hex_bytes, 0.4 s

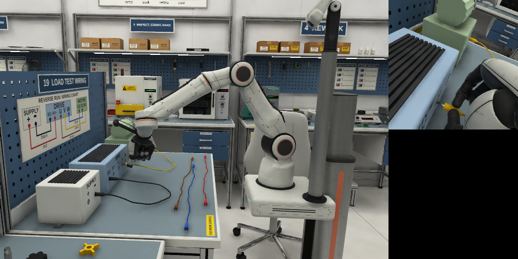R -279 420 1266, -31 95 2, 1 -1 100, 0, tips 25 61 154, 25 87 156, 9 64 88, -14 61 79, -32 59 71. Base. Camera 467, 0 19 98, 100 -2 0

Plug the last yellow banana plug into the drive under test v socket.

81D7FE802800800800FEF800800800800800800800800800800800800800800800800800800
